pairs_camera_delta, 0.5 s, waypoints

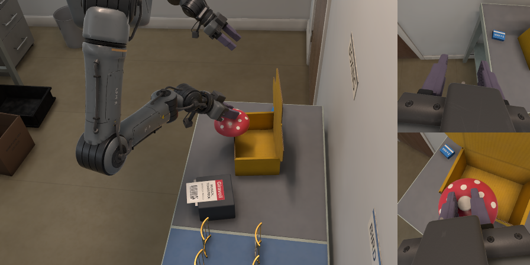R 107 -67 1401, 68 17 71, 52 58 -63, 24. L 138 -350 1654, 77 60 22, -36 69 -62, 51. Base. Camera 1142, -9 -69 -72

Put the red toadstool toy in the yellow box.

R: position x=+78 y=-1 z=+13 rotation rx=+0.5 ry=+2.6 rz=+2.4 grip=-8 | L: position x=+0 y=-1 z=+0 | base forward=+0 left=+0 turn_left=+0.0
